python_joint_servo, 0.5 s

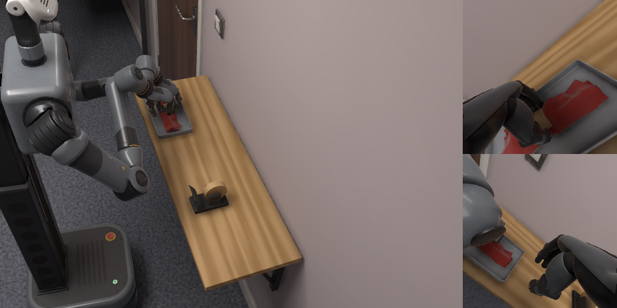R joints 37 14 -67 121 5 -106 72, 409 96 1038, 0 0 -100, 99 15 0, 34, tips 17 21 124, 26 72 125, 6 72 125, -13 40 67. L joints -11 13 -8 119 3 -79 17, 454 282 888, -15 -1 -99, -98 -12 15, 43, tips 17 -16 124, 26 -75 125, 6 -75 124, -13 -41 65. Torso joints 761. Base. Camera 254 -1188 2254, 22 63 -74, 97 -24 7
right.servo_j([0.643, 0.246, -1.169, 2.117, 0.082, -1.850, 1.259])
right.gripper.move(0.034)
right.move_thumb(0.017, 0.021, 0.124)
right.move_index(0.026, 0.072, 0.125)
right.move_middle(0.006, 0.072, 0.125)
right.move_ring(-0.013, 0.040, 0.067)
left.servo_j([-0.195, 0.233, -0.148, 2.074, 0.051, -1.375, 0.304])
left.gripper.move(0.043)
left.move_thumb(0.017, -0.016, 0.124)
left.move_index(0.026, -0.075, 0.125)
left.move_middle(0.006, -0.075, 0.124)
left.move_ring(-0.013, -0.041, 0.065)
torso.move(0.761)
base.move(0.000, 0.000, 0.000)

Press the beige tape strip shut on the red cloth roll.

right.move_thumb(0.017, 0.021, 0.123)
right.move_index(0.025, 0.072, 0.125)
left.servo_j([-0.165, 0.249, -0.109, 2.217, 0.088, -1.545, 0.296])
left.gripper.move(0.054)
left.move_thumb(0.017, -0.011, 0.124)
left.move_index(0.027, -0.082, 0.125)
left.move_middle(0.006, -0.082, 0.124)
left.move_ring(-0.013, -0.041, 0.067)
